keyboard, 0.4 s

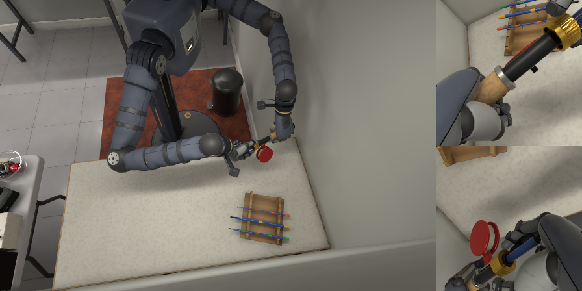R 138 785 387, 84 25 49, -22 97 -11, 38, tips 15 20 124, 24 74 125, 7 74 125, -10 40 66, -22 39 60. L 227 856 462, -22 97 14, -35 -21 91, 0, tips 14 -61 112, 21 -41 67, 4 -39 66, -11 -35 63, -20 -30 57. Base. Camera 1032, 1 90 44, 100 -2 0

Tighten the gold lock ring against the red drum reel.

R> r1 w1 k6 q1 l3 x1 middle -1 0 0 L> a1 r1 w2 i2 j1
